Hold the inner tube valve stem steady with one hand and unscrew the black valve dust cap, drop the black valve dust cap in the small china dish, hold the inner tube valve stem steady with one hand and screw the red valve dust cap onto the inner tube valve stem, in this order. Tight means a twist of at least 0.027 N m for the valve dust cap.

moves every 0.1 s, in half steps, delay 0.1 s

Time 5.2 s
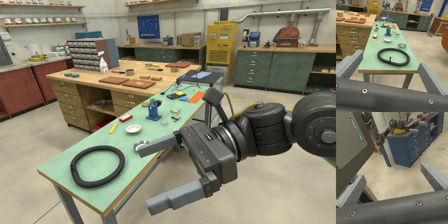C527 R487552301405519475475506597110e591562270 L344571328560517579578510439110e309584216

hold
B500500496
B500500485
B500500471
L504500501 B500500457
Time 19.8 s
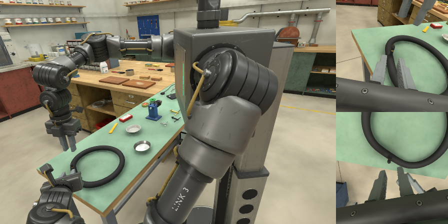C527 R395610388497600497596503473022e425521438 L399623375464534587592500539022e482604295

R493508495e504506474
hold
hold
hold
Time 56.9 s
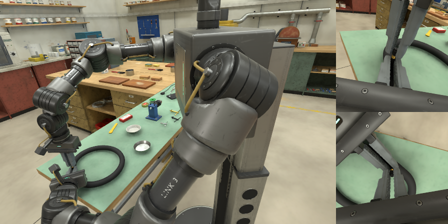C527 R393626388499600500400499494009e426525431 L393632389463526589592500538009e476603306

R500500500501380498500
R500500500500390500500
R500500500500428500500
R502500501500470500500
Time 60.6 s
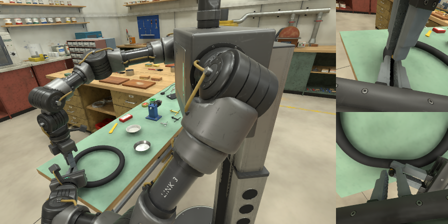C527 R393626388500600500573500431017e426534434 L393632389463526589592499538009e476603306

R500500500500594500500e501498498
R501500503500548500500
hold
hold
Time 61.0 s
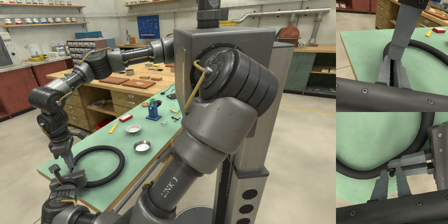C527 R393626389500600500528501404017e426534434 L393632389463526589592499538009e476603306

R501500498500500500483
hold
hold
hold
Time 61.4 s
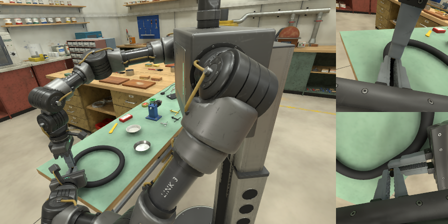C527 R393626388500600501527501404009e426534434 L393632389463526589592499538009e476603306

hold
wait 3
R500500500498454499500
R500500500498406499500
R500498500500384500500
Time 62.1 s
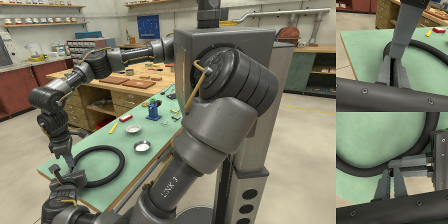C527 R393626388500600500546500411009e426534434 L393632389463526589592499538009e476603306

R500498500500382500500e498468488
R501500498500382500500
R500498500500380500500
R500498500500382500500
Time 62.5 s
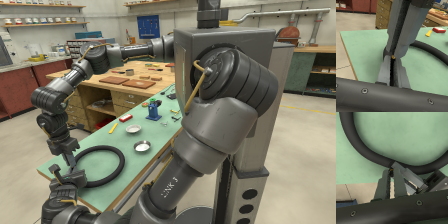C527 R393626388500600500597500475009e426528432 L393632389463526589592500538009e476603306

R500500500500382500500e500492496
R500500500500382500500e499504502
R502500501500384500500e496506505
R500500500498382499500e496504505
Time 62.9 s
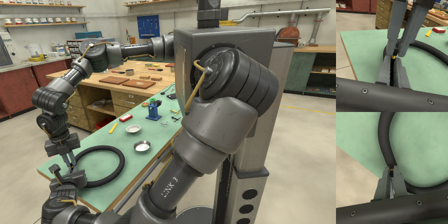C527 R393626388500600501577500564009e427526431 L393632389463526589592500538009e476603306

R501500498498382499500
R500500500500382500500e498496499
R502498501500382500500e499498502
R502500501500382500500e496504505
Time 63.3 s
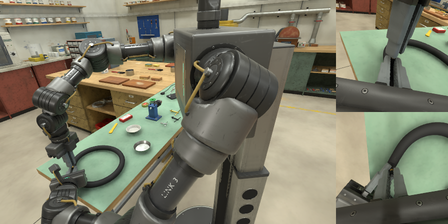C527 R393626388500600501515499599009e427525431 L393632389463526589592500538009e476603306

R500500500498382499500e498500504
R502500501498382499500e498502506
R500498500500382500500e499500502 Le500500500
R500500500500382500500e499502502
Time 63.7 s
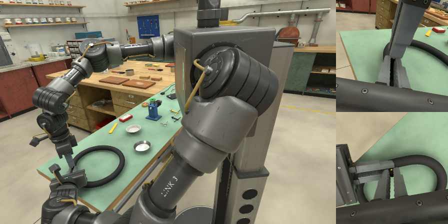C527 R393626388500600500429499570009e426525431 L393632389463526589593500538009e476602306

R502502501500382500500e498500504
R500498500500382500500e499496502
R500500500500382500500e498496499
R502500501501382498500e499502497
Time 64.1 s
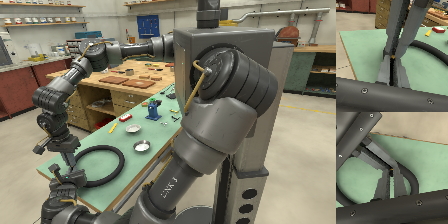C527 R393626388499600500400499494009e426525431 L393632389463526589592500538009e476603306

R502498501501382498500e499498497
R502500501500382500500
R500500500500388500500
R500498500500428500500
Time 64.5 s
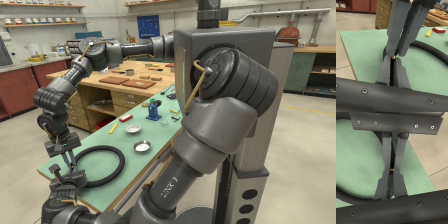C527 R393626388500600500436500423009e427523430 L393632389463526589592499538009e476603306

R500498500500470500500
hold
R500500500
hold
R502500501500500500514
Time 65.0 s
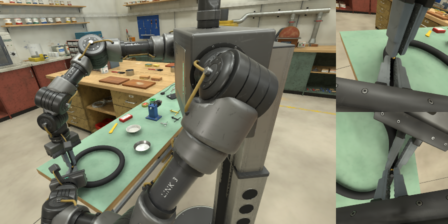C527 R393626388500600500447500416009e427522430 L393632389463526589592499538009e476603306

R502500501500500500508
R500500500
hold
R500500500500524500500
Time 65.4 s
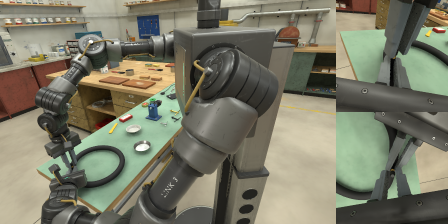C527 R393626388500600500446500416017e427522430 L393632389463526589592499538009e476603306

R500500500500566500500
R500500500500598500500
R500500500500610500500
R500498500500612500500
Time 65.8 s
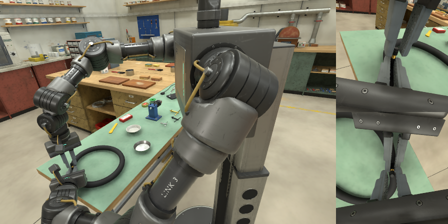C527 R393626388500600500418500442017e427525431 L393632389463526589592499538009e476603306

R502500501500614500500
R502500501500612500500
R500500500500612500500
R500500500500610500500
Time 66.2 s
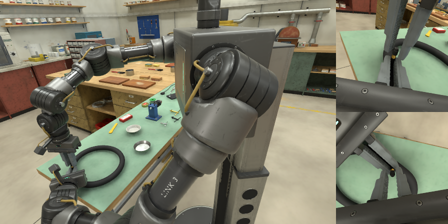C527 R393626388500600500404500528017e426532433 L393632389463526589592499538009e476603306

R500500500500612500500e500518504
R500500500500612500500e501506503
R500500500500612500500e500502500
R502500501500612500500e499500502
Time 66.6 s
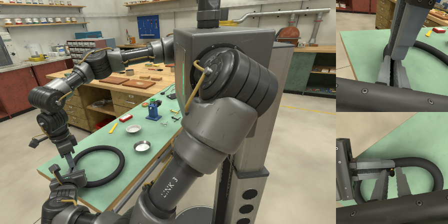C527 R393626388500600500444500583017e426534434 L393632389463526589592499538009e476603306

R502500501500612500500e499498502
R500498500500612500500e501500503
R501498498500614500500e499502497
R501500498500612500500e499504497
